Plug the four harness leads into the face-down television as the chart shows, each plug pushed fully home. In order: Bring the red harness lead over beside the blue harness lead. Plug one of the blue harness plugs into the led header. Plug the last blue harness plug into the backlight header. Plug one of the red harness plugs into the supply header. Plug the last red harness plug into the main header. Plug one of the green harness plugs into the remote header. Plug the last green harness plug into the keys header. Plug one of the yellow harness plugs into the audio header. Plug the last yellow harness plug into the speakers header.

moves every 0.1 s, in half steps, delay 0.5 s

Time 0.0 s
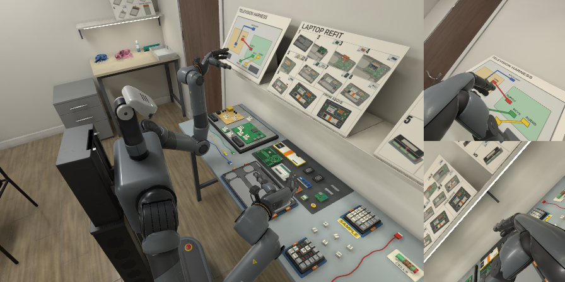C539 R537650388499514599599513499096t517487622i529606624m506607625r482607621e462702301 L507602536599512510506530405096t517513622i529394624m506393625r482393621e466692487

hold
R500496500 L500496500
R500484500e500484500 L500484500e500484500
R500468500e498466499 L500468500e498468499
R498454499e502456501 L498454499e500456500
R498446499e507452498 L498448499e505448504
R500450500e507454498 L500450500e503450503
R500458500e503458499 L502456501e502456501
R500462500e498462499 L500462500e500462500
R500460500e500462500 L498462499e500462500
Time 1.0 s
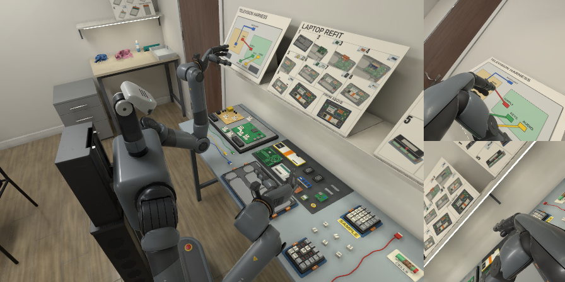C539 R537645388499514599599513499096t517487622i529606624m506607625r482607621e462698301 L507597536599512510506530405096t517513622i529394624m506393625r482393621e466688487

R500462500e499462502 L498462499e498462499
R500464500e496462501 L500464500e499464497
R500474500e489466502 L500472500e494472494
R500488500e490482503
hold
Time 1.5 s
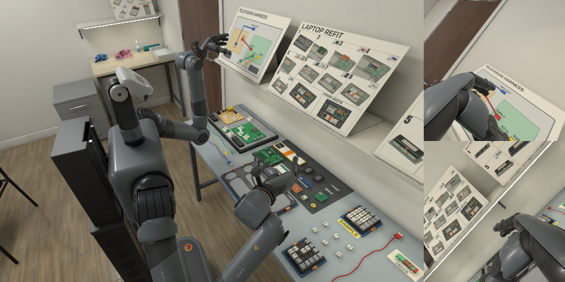C539 R537632388499514599599513499096t517487622i529606624m506607625r482607621e463685300 L507585536599512510506530405096t517513622i529394624m506393625r482393621e467676487

hold
L502498501
hold
hold
Lm500505500r500501500
